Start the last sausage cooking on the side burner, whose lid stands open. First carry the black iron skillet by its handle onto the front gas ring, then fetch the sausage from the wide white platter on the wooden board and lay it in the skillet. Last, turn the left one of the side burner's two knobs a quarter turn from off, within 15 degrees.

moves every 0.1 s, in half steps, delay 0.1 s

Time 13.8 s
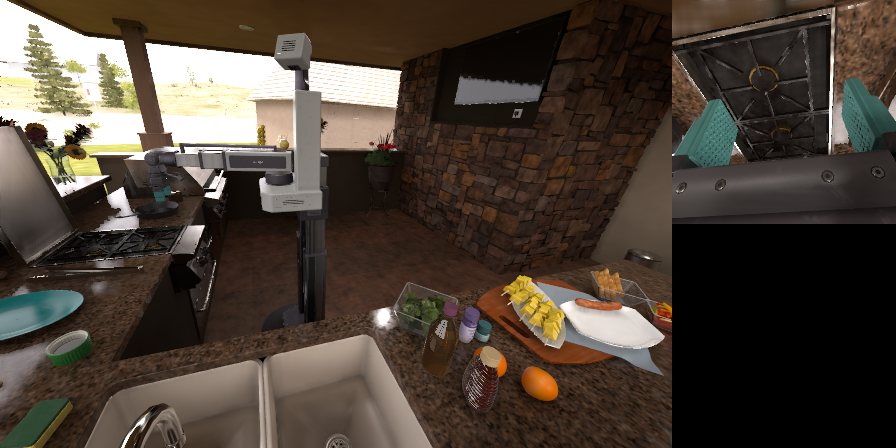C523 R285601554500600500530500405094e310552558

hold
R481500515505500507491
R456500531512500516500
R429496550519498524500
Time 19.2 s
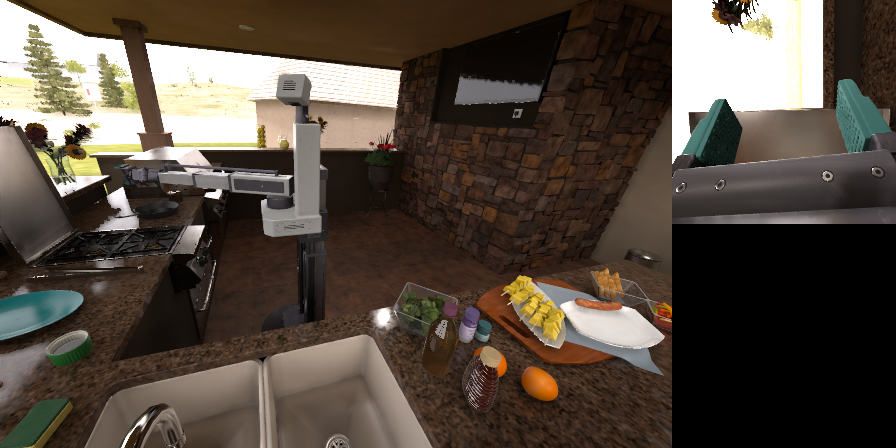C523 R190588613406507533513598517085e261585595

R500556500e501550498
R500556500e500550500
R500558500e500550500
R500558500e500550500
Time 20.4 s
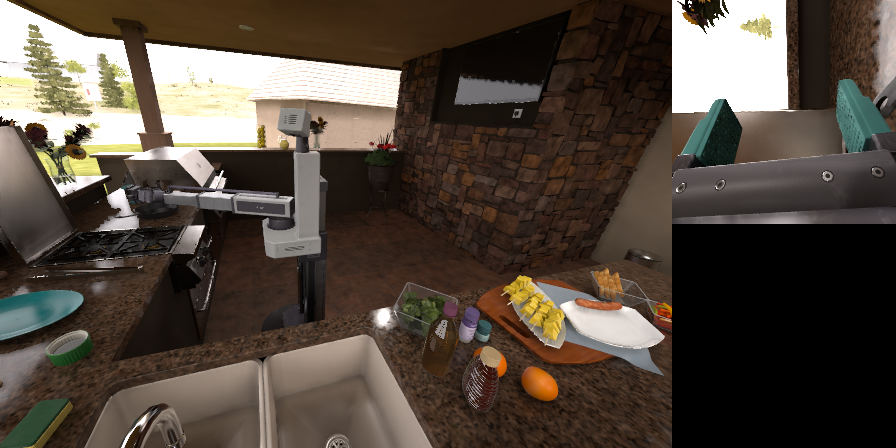C523 R190618613406507533513598517085e261615595

R500556500e501550498
R500556500e500550500
R500556500e501550498
R500558500e500550500
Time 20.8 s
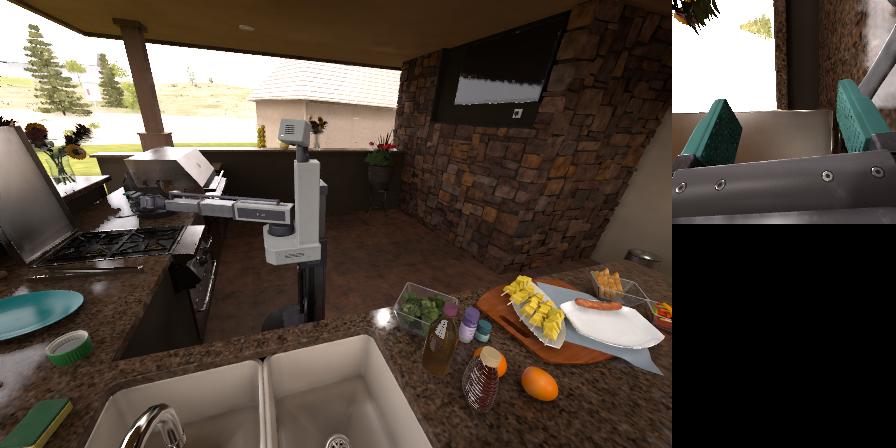C523 R190628613406507533513598517085e261625595

R500556500e500550500
R500556500e500550500
R500552500e501550498
R500546500e501550498
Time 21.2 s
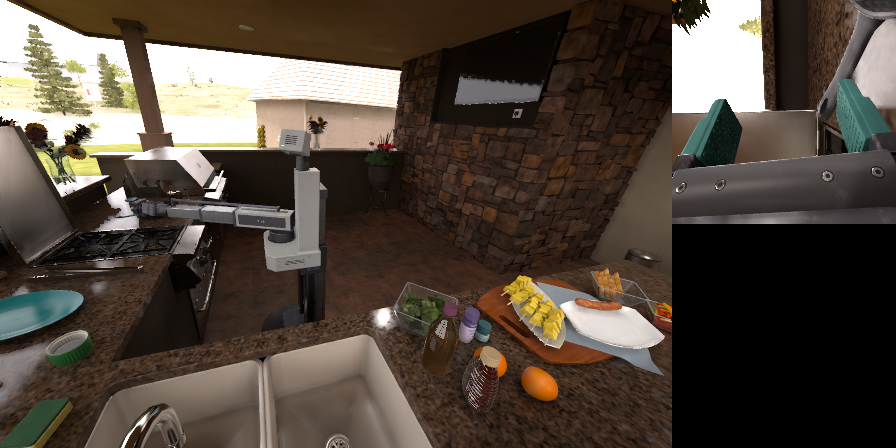C523 R190638613406507533513598517085e261635595

R500538500e501544498
R500528500e501532498
R500518500e500518500
hold
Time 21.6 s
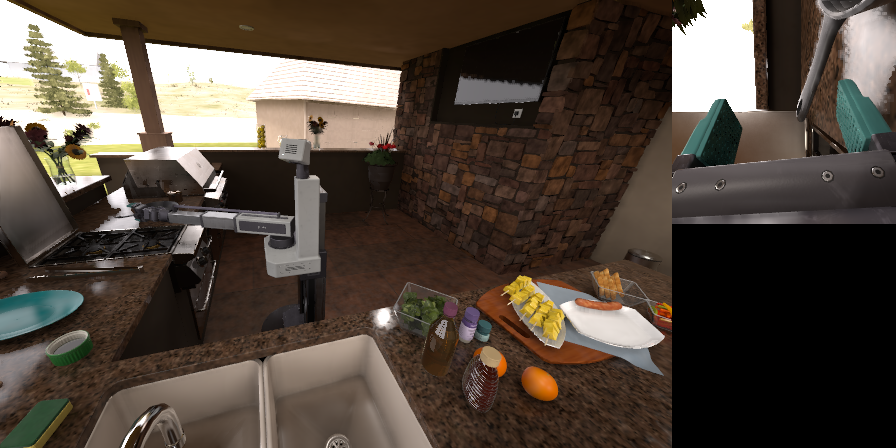C523 R190646613406505533512598518085e261643595

R500504500
hold
hold
R486508504500500496500
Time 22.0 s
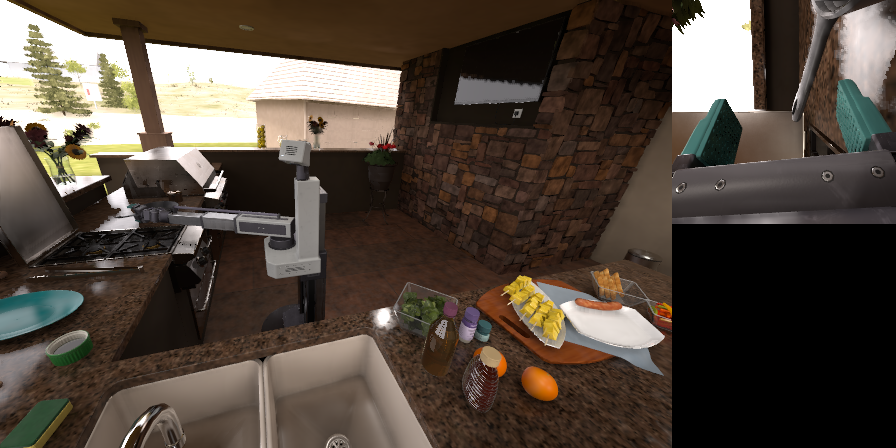C523 R190647613406505533512598517085e261644595

R473514508498500492500
R456520515497500489500
R446522520497500489500
R437516523498500492500
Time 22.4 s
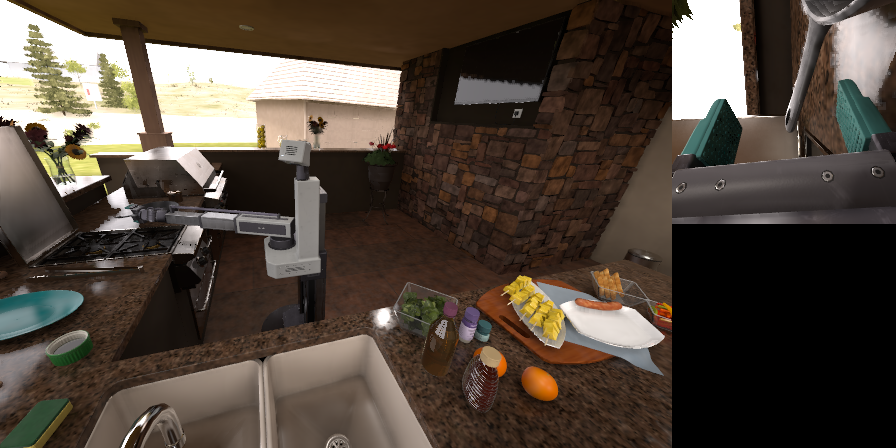C523 R183650616406512533518597516085e253644597

R437510523498500495500
R446502520
R459500516
R476500510
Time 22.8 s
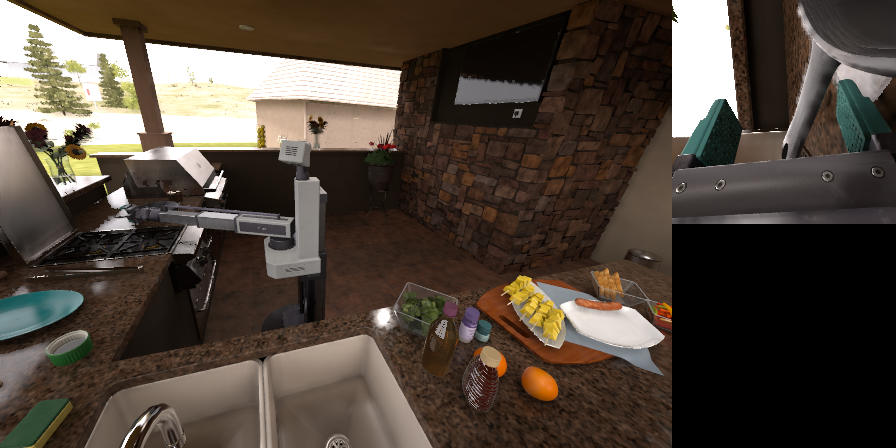C523 R173651619407514533520597516085e244645600

hold
hold
R500498500500500500493
hold
hold
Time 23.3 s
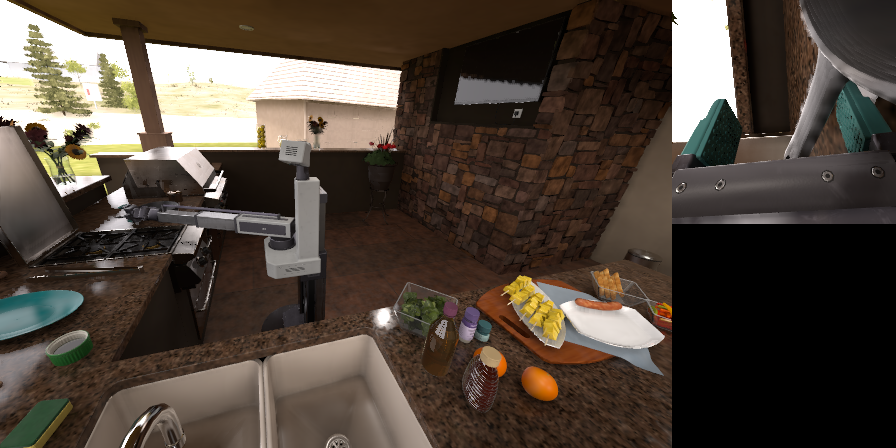C523 R171651620407514533520597516085e241645601

hold
R500500500500500500493
hold
R500500500500500500493
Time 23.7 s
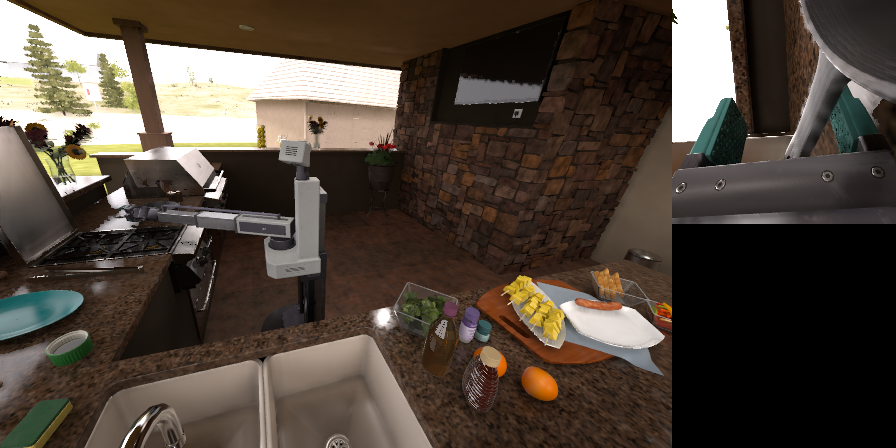C523 R171651620407514533520597516071e241645601

hold
R500500500500500500493
hold
R501498498500500500493
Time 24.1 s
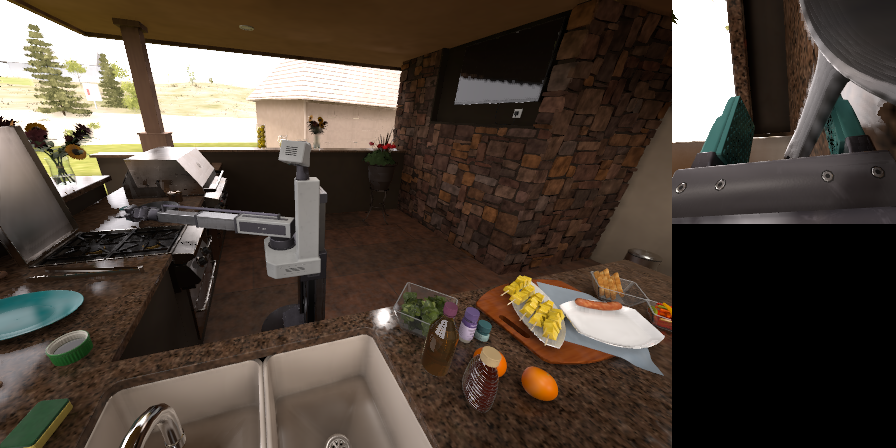C523 R171652620407514533520597515058e241645601

hold
R502498496501500498493
hold
R501498498501500498493
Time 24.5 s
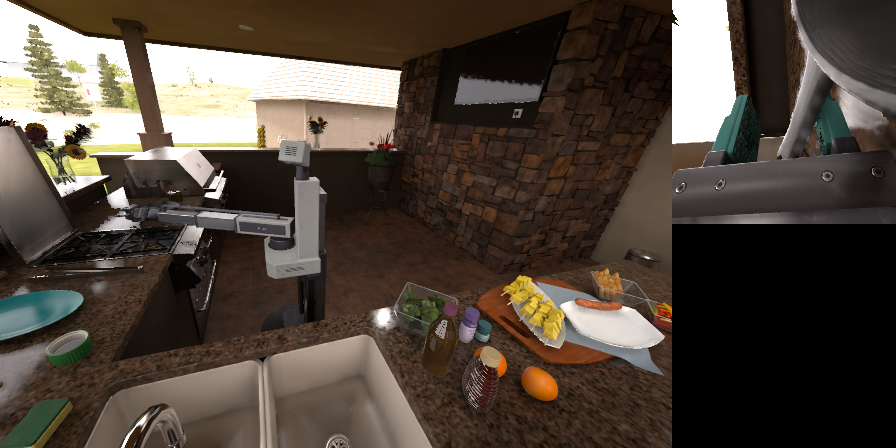C523 R171652620407513533519597515046e241645601

hold
R503498499501500498493
R503498499
R503498499501500498493
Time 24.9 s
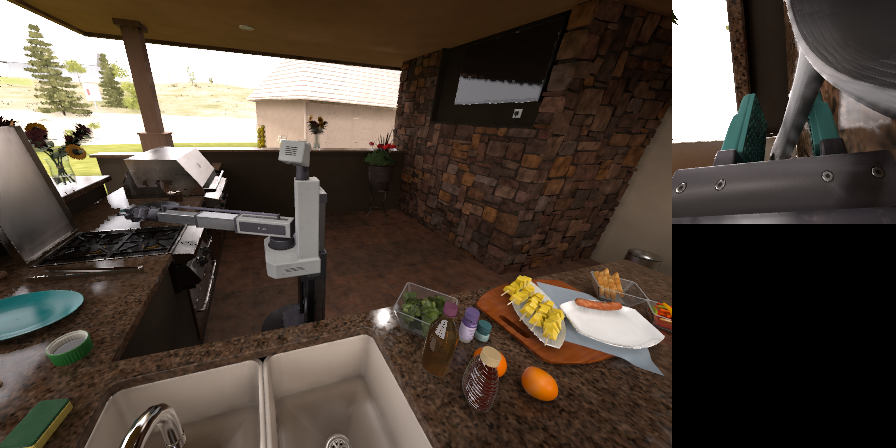C523 R171652620407513533519597515035e241645601

hold
R501498498501500498493
hold
hold
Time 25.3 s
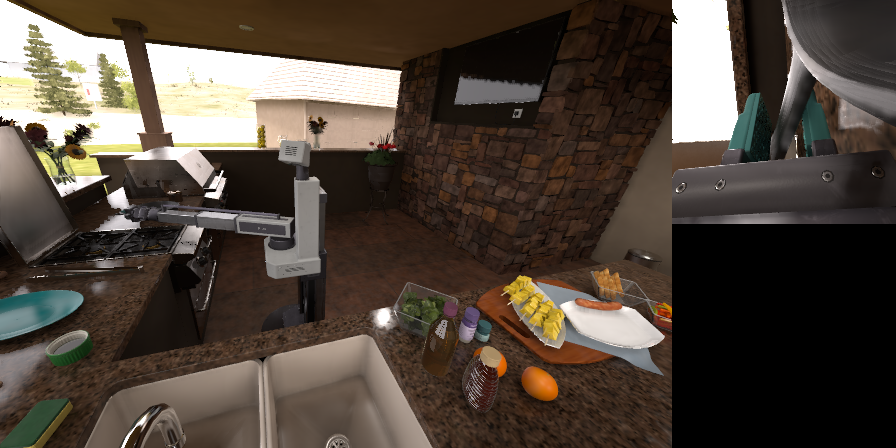C523 R171652620407513533519597515027e241645601

R503498499508500498500
R501496498514500496493
R501492498521498495500
R502490496529496493500
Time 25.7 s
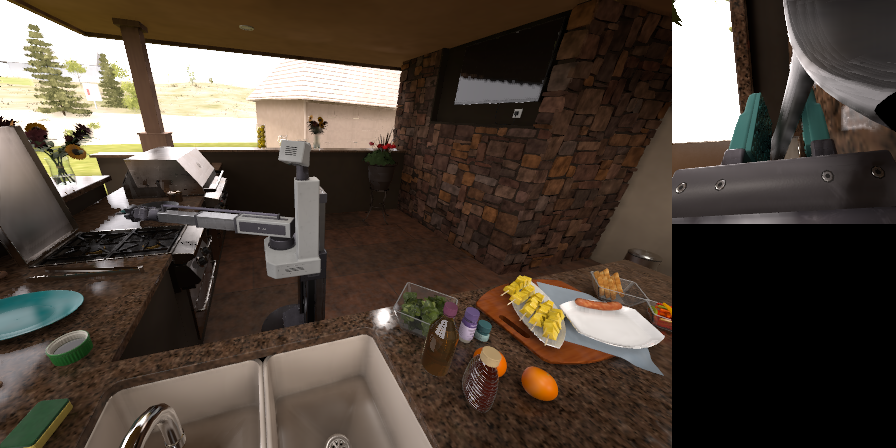C523 R171651620407512534518597515027e241645601

R502488496534496491500
R502488496537496491500
R503486499540496490493
R503484499541496491493
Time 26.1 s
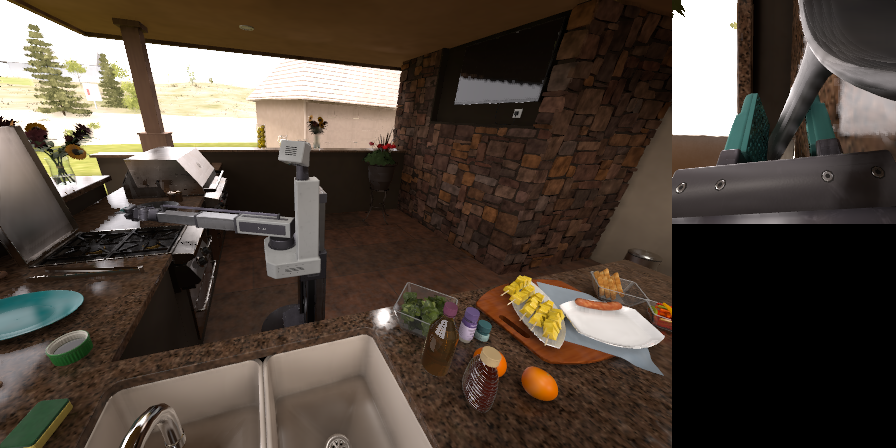C523 R171649620407508534518595526033e241645600

R503484499543498492493
R503484499544498490493
R504484497546498491493
R504482500546498491493
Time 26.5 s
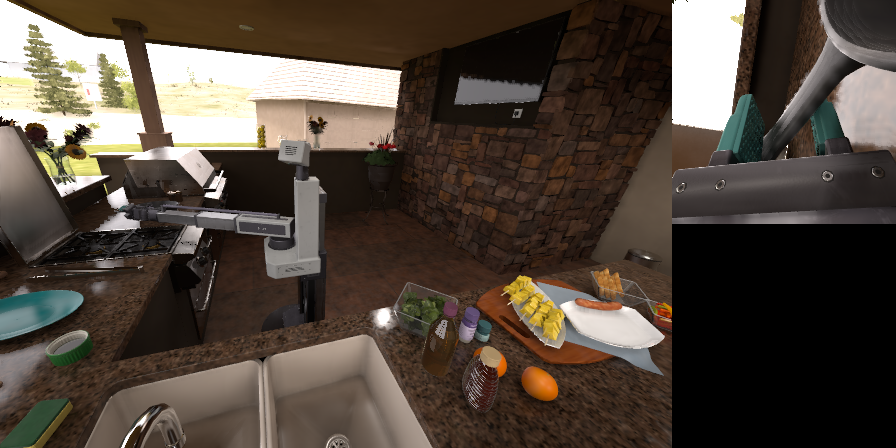C523 R171647620406505534519590539043e242645600

R505486498544498490493
R504488497539500492500
R504490497
R503492499527500492493
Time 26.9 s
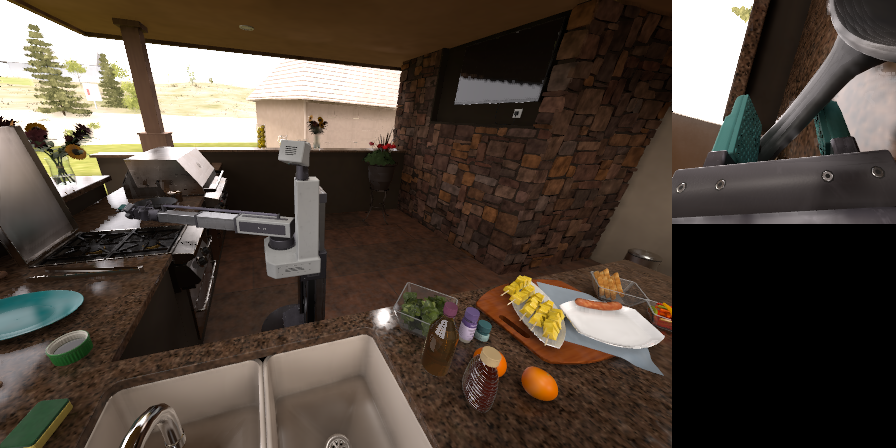C523 R171645620406501533519584551047e242645600

hold
hold
hold
R514492487527498492500
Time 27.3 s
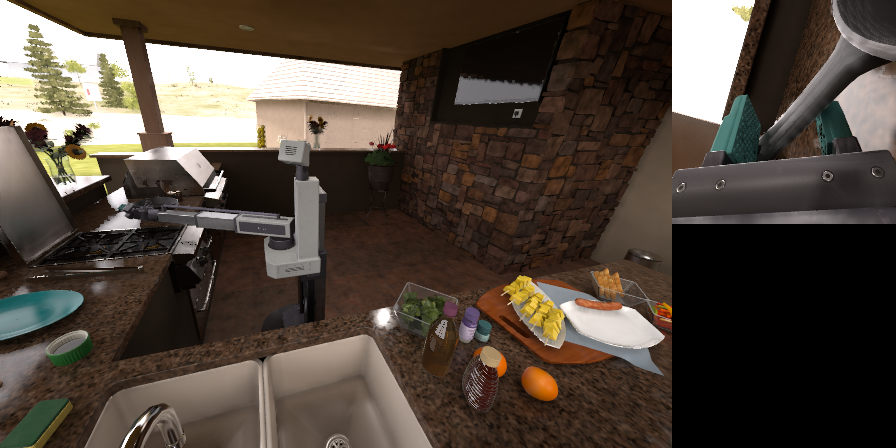C523 R171645620406501533519584551049e242645601

R525492475527492492500
R540492460526486494500
R548488453533484490500
R559488446533482490500
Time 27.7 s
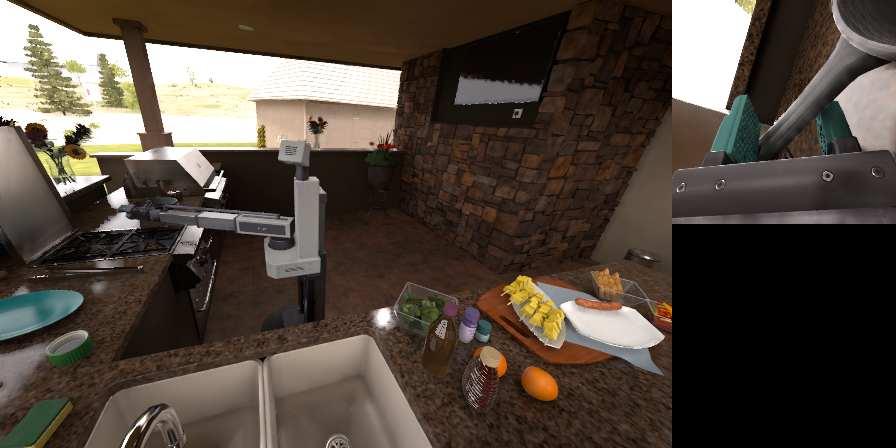C523 R174645616404500528515584553049e246645600

R568490439533478493500e572502477
R575494434530474496500e579508480
R575498434527474496500e579508480
R578496433525476496500e579506480
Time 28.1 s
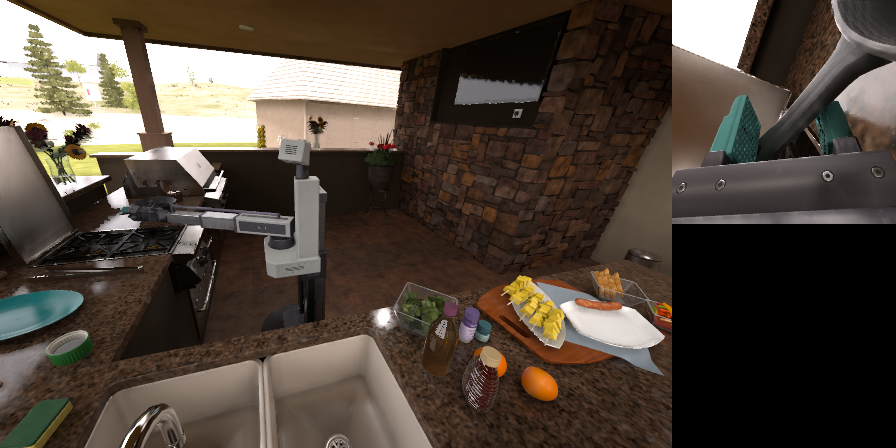C523 R188644604400500509505582557049e263644596

R582496433529474497500e579506481
R583496436529472497500e579506484
R584496439530472500500e576508487
R582496442529474502500e573508487
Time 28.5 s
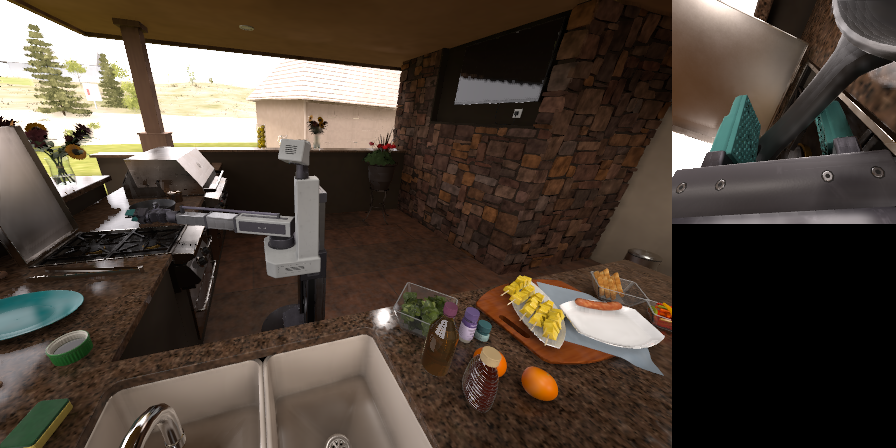C523 R203644591401501489495582557049e278643594

R583498445528474504500e572510489
R582496447528474504500e568510492
R581496448527472505500e565510494
R580496453528474506500e564510496
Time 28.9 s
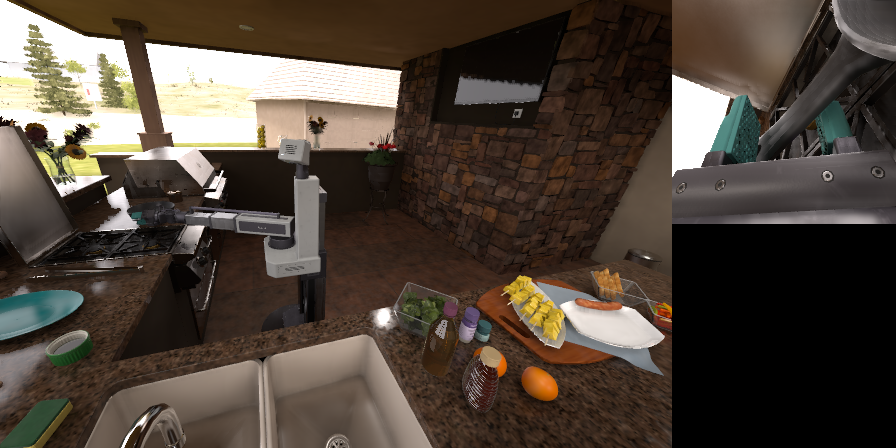C523 R218644581405501470484582555049e292643593

R581496455527474508500e561512497
R579496459526474510500e560512499
R578496461526474512500e555514500
R577496462525472513500e552514501
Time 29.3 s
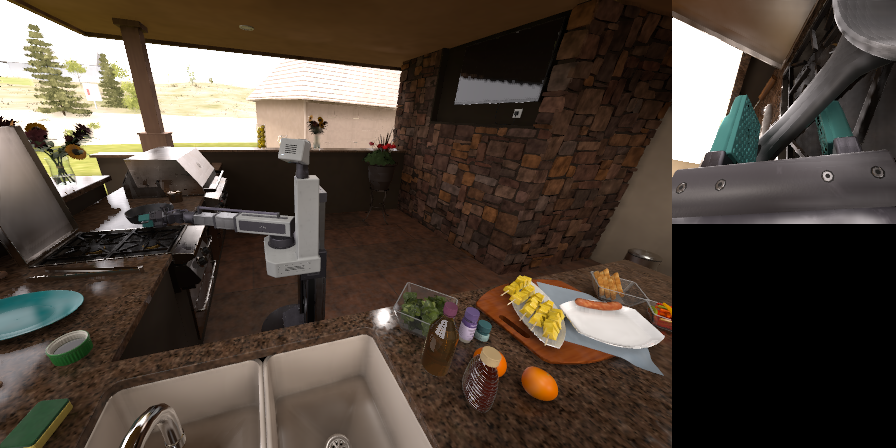C523 R233644572413502451473582551049e302643593

R578496465523474512500e549512502
R575496468522474514500e546512503
R574496469523474517500e542514502
R573496471522474519500e539514503
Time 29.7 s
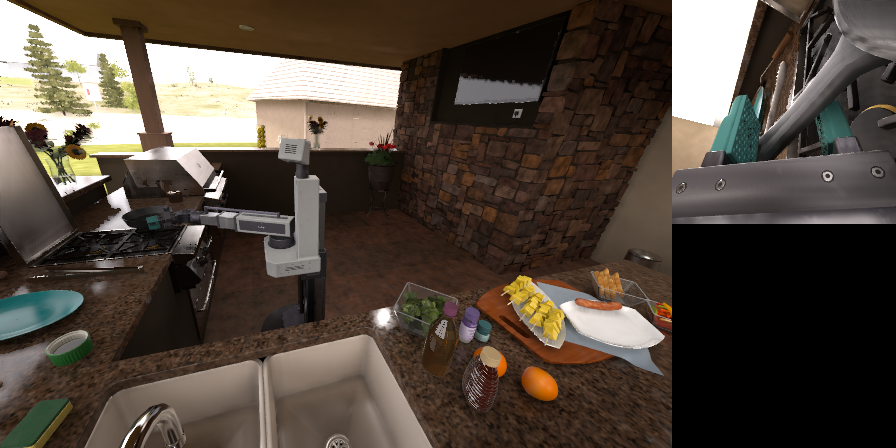C523 R246644567422503437466582546049e309643594

R572496473522474519500e537514504
R567496477520474518500e532514504
R566496479517472519500e528514506
R563494480518472521500e524514506
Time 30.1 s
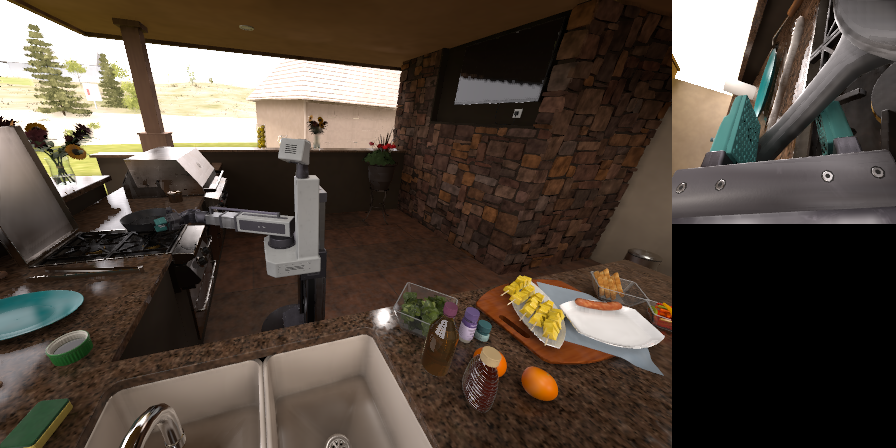C523 R260644561436503423457582538049e316643595

R562496482517474523500e523516504
R561494483514474524500e521516503
R559494484512474525500e519518503
R556494485512474525500e514516503
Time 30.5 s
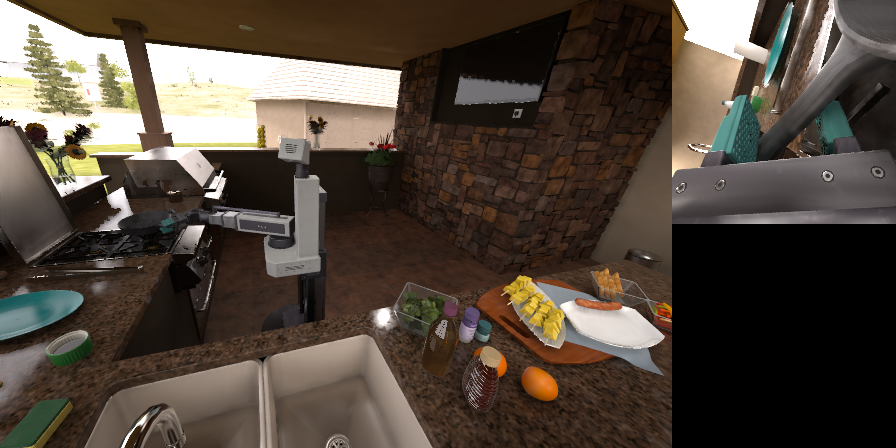C523 R272644558454503411450582529049e320643596

R554496488512474525500e511516504
R550494491511476526500e509516505
R548494492508476527500e505516503
R541494492506478526500e504516502
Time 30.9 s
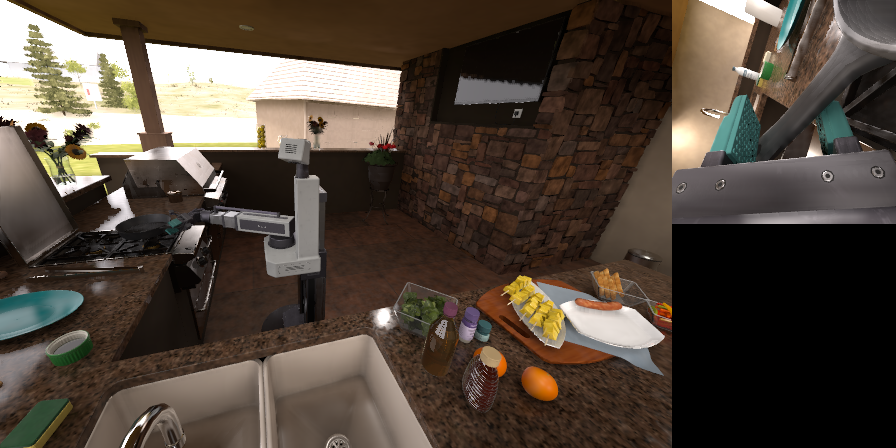C523 R283644555472503404446582519049e321643597

R535494494506480526500e502516501
R526496498506486526500e502516501
R521494500505492528500e504516502
R512494500503496529500e502516501
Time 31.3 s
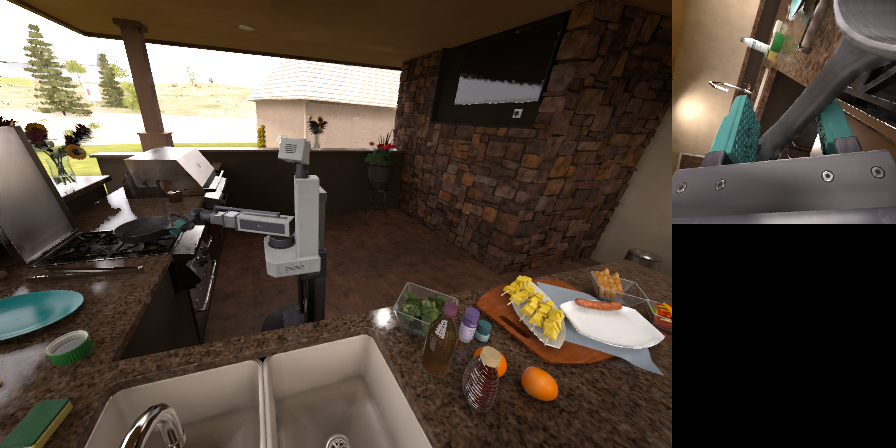C523 R290644554487504401445583510049e321642597

Re500516500
Re497516501
R502494501503500536500e499514502
R502494501502500542500e500514500
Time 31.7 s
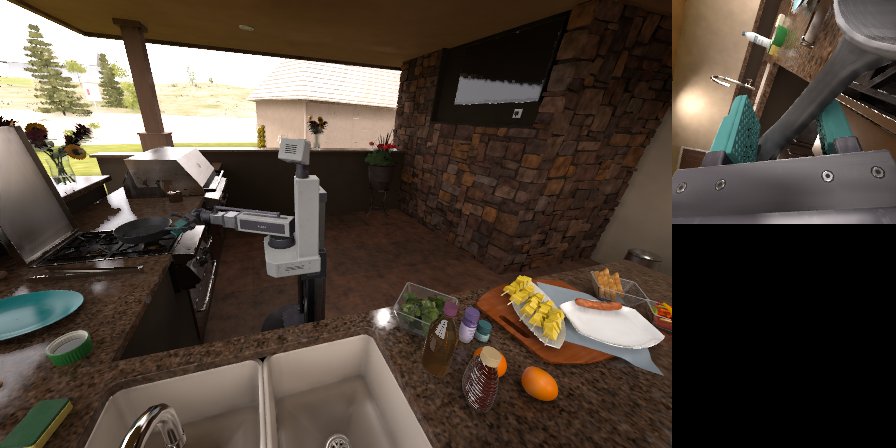C523 R291645553489503401444583509049e321643597

Re500514500
R502494501500500534500e499512502
hold
R502496501502500533500
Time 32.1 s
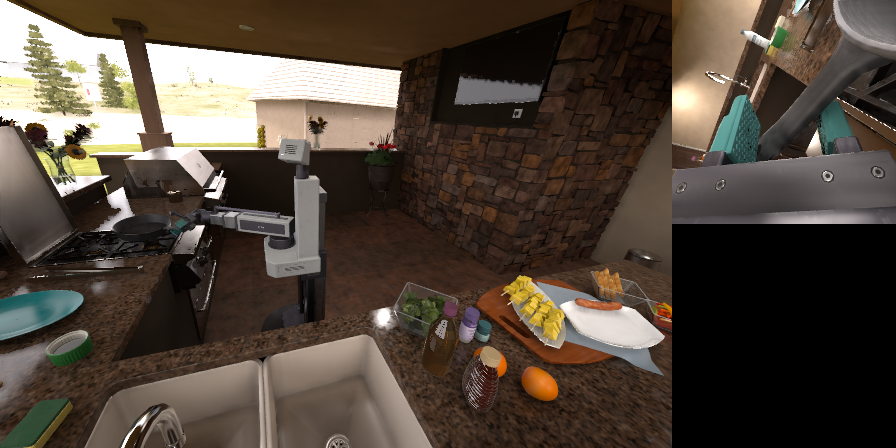C523 R291644554488501401438578508049e321643597

R504496500502500533500
R504496500502498533500
hold
R502496501502500530500
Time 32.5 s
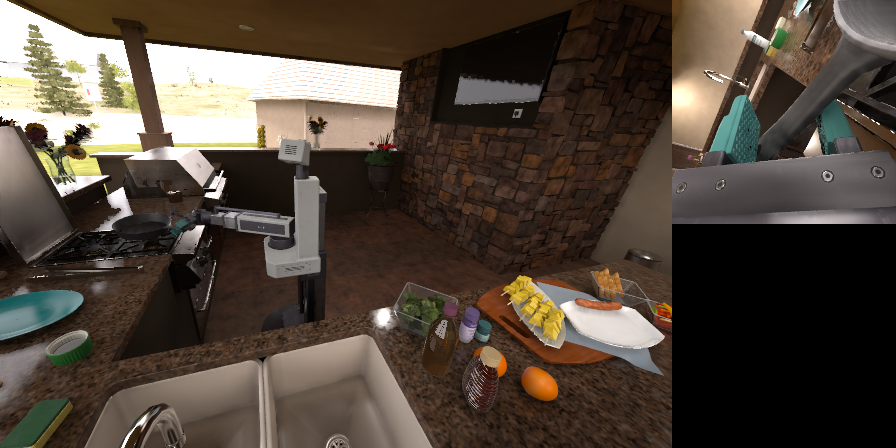C523 R291644554488501401436576508049e321644597

hold
hold
R503496499
R503502499e498512499
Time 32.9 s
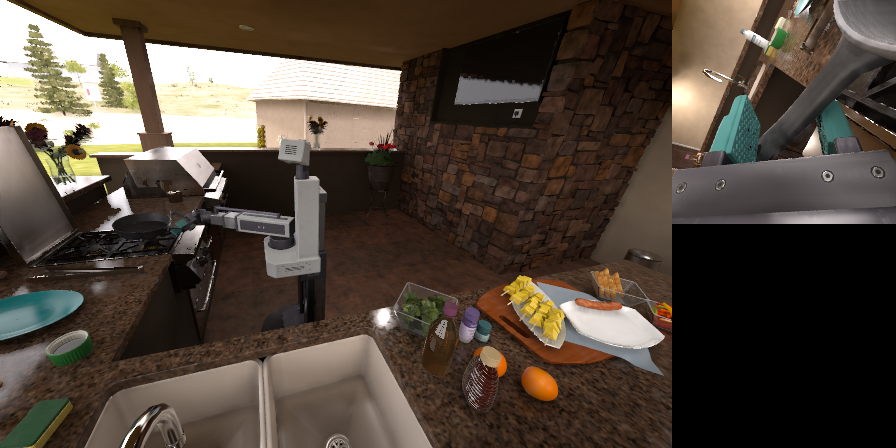C523 R291644554488501401435575508049e321644597

R503514499e498524499
R502530501e500536500
R502540501e500544500
R503536499e500546500
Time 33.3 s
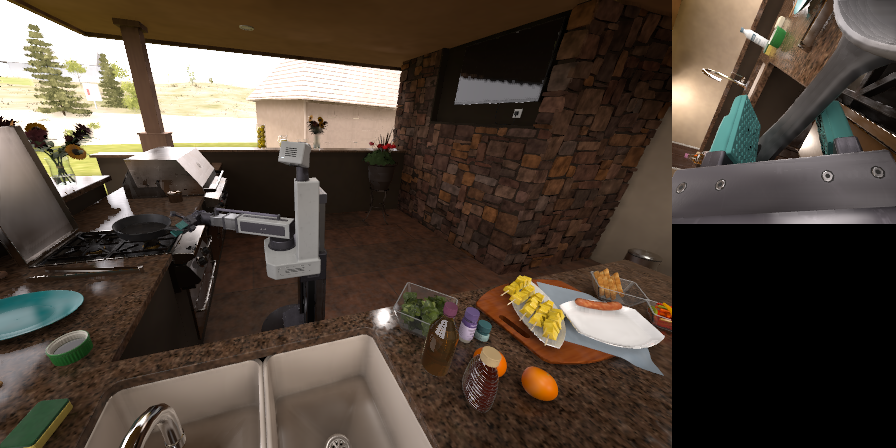C523 R291647554488500401434575508049e321647597

R503522499503500529500e500530500
Re500514500
hold
hold
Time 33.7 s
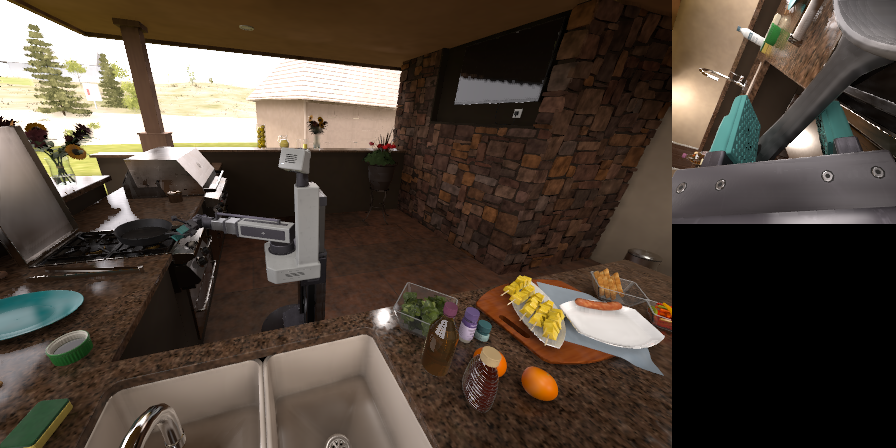C523 R291653554488500401435575508049e321653597

hold
R503494499501500523500
R502494501500500521500
R502496501500500516500
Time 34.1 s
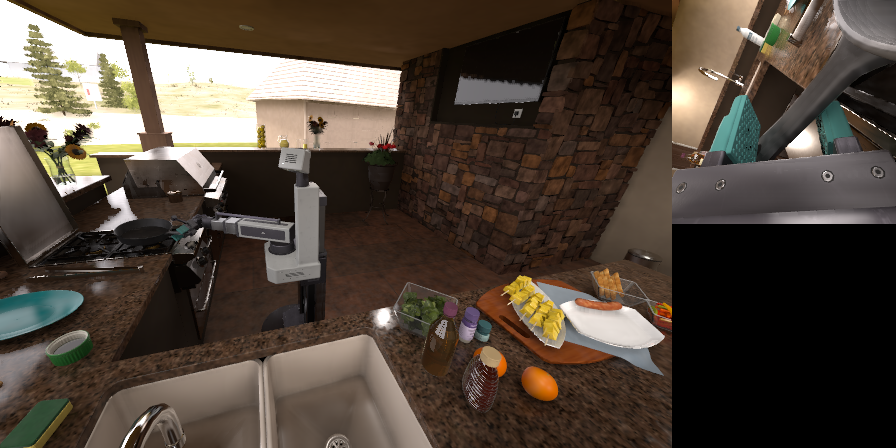C523 R291653554488500401435576508049e321653597

R502496501501500514500
R503496499500500512500
R504496500500500512500
R504496502500498512500
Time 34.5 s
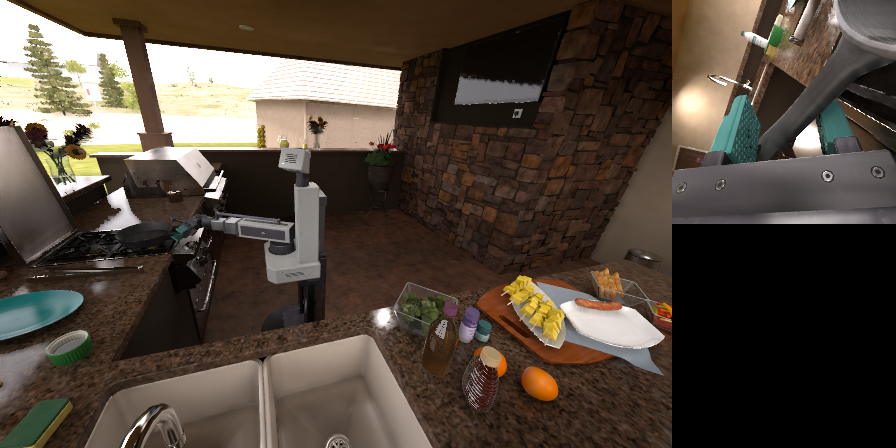C523 R291653554488500401443582507049e321653597

R502496501501498507500
R500496500500500504500
R503504499497500476508
R503504499
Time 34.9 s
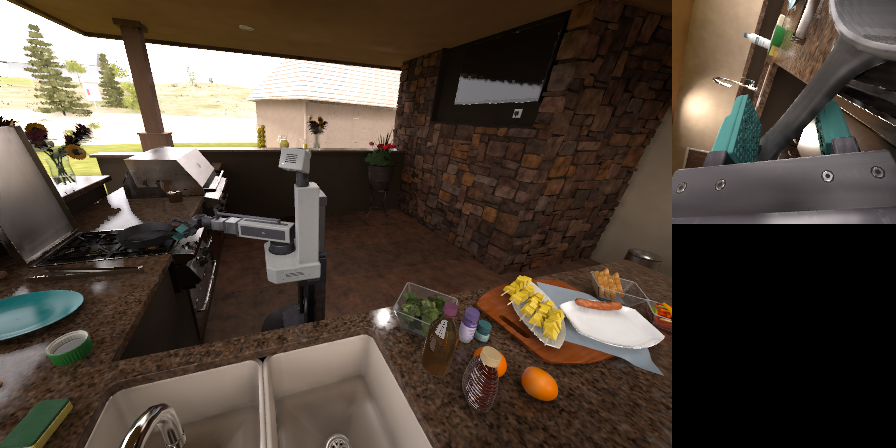C523 R291653554488500401446584506047e321652598

hold
hold
R500502500501500503500
R500500500
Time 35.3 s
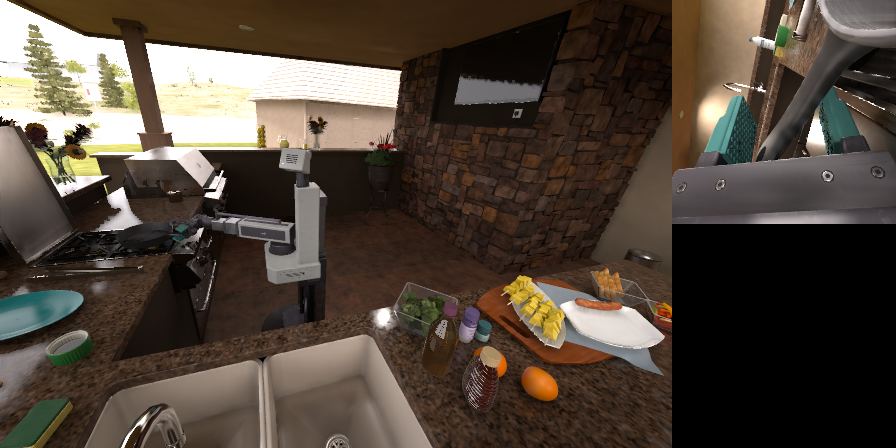C523 R291653554488500401455589505056e321653597

R501500503
R500500516
R504500534
R506500551
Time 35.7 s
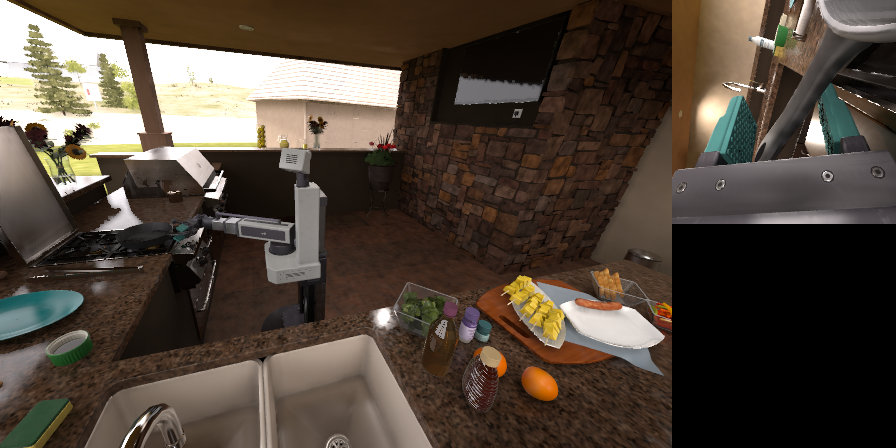C523 R291653556488500401455589505056e321653598

R509500562
R509500559
R507500549
R504500527
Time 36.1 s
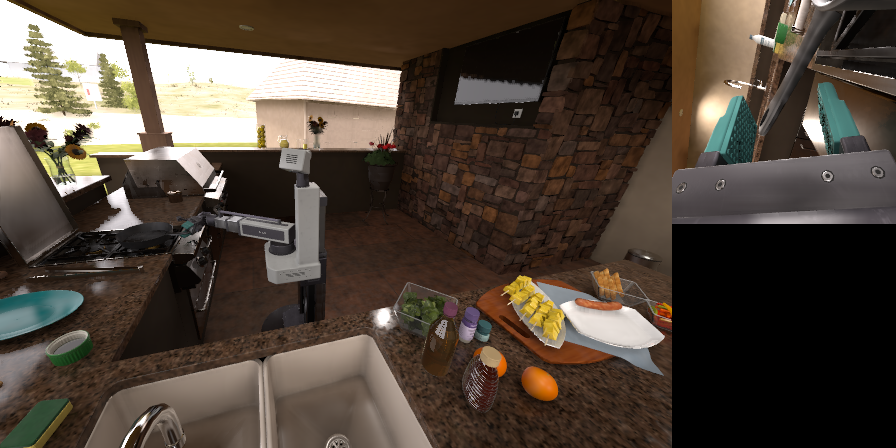C523 R293653568488500401455589505056e322653609

R501500510
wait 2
R500498500
R500492500e500492500
R500482500e500482500
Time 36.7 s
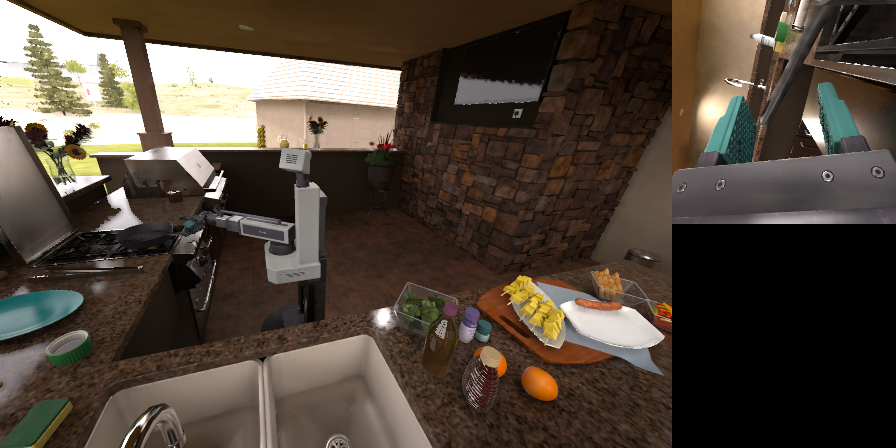C523 R293653569488500401455589505056e322653610

R500470500e500470500
R500462500e500462500
R500452500e500456500
R500444500e500452500
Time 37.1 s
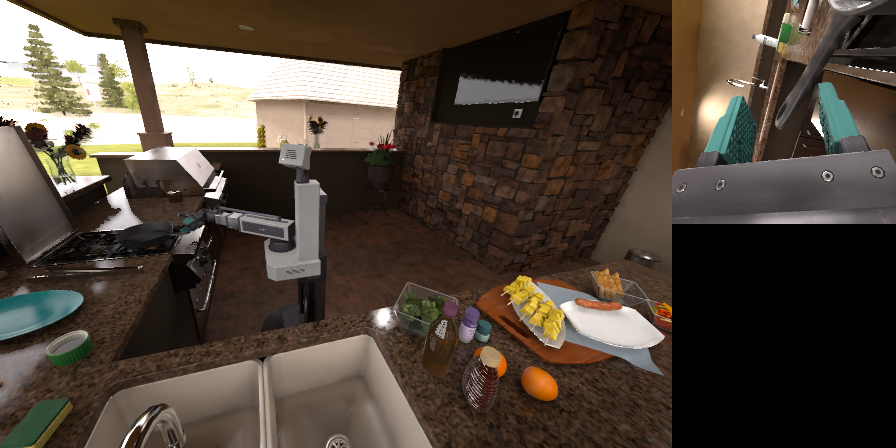C523 R293647569488500401455589505056e322648610

R500436500e500450500
R500438500e500450500
R500440500e500450500
R500444500e500450500
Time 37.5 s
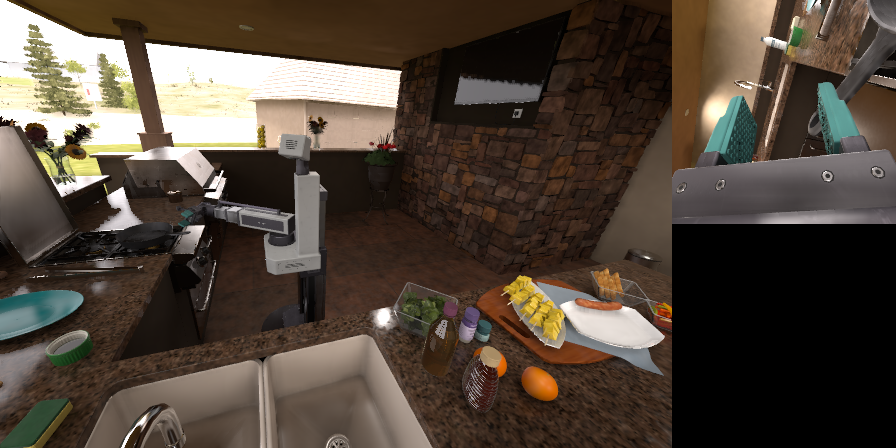C523 R293636569488498401454589504056e322638610

R500444500e500450500
R500442500e500450500
R500442500e500450500
R500442500e500450500
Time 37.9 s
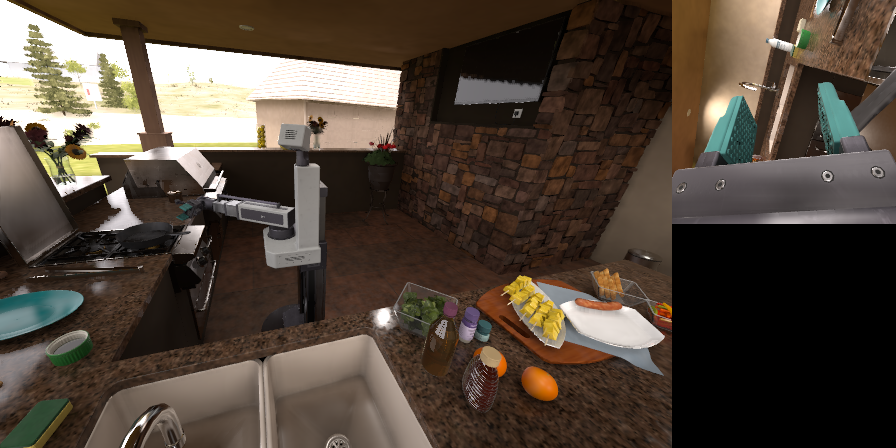C523 R293626569488498401454589504056e322628610

R500442500e500450500
R500442500e500450500
R500444500e500450500
R500444500e500450500
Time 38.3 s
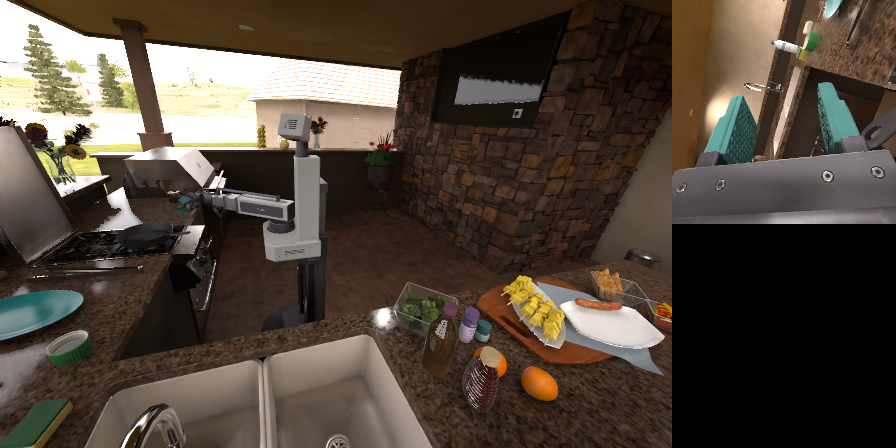C523 R293616569488498401454589504056e322618610

R500444500e500450500
R500442500e500450500
R500444500e500450500
R500444500e500450500
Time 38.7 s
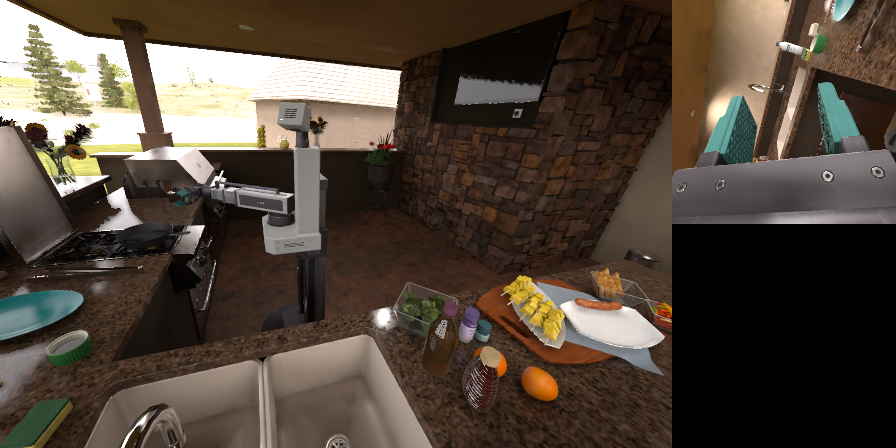C523 R293606569488498401454589504056e322608610

R500444500e500450500
R500444500e500450500
R500442500e500450500
R500444500e500450500
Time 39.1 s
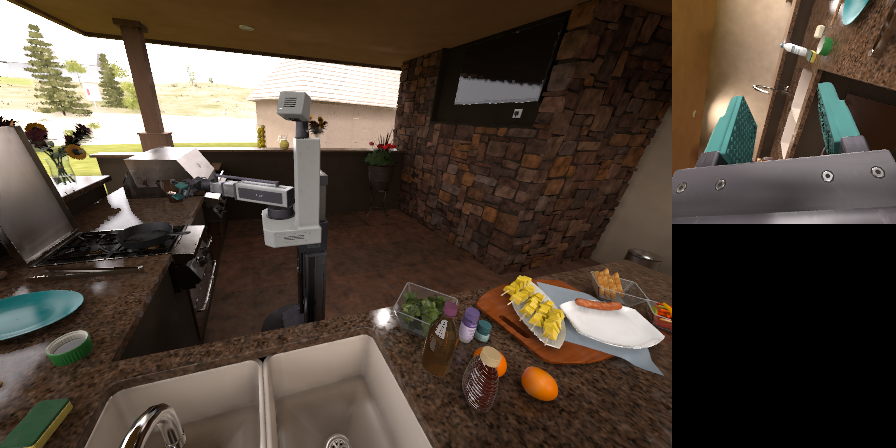C523 R293596569488498401454589504056e322598610

R500448500e500450500
R500456500e500450500
R500466500e500462500
R500480500e500476500
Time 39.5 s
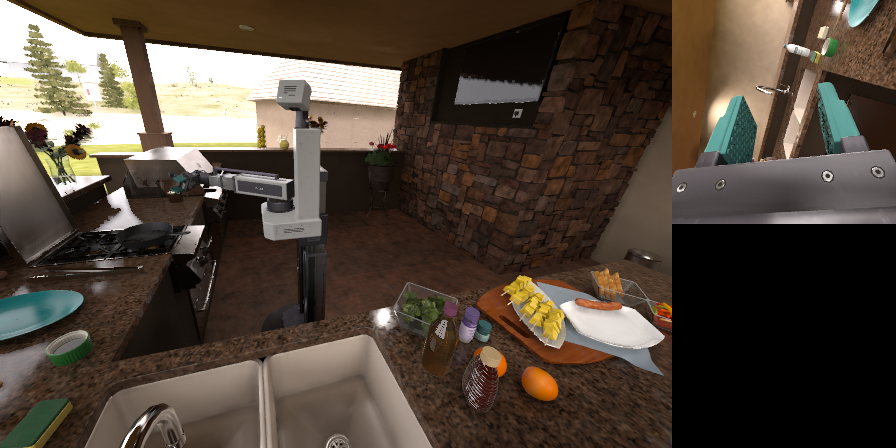C523 R293587569488500401455589505056e322588610

R500492500
hold
hold
B499500501
B497500503
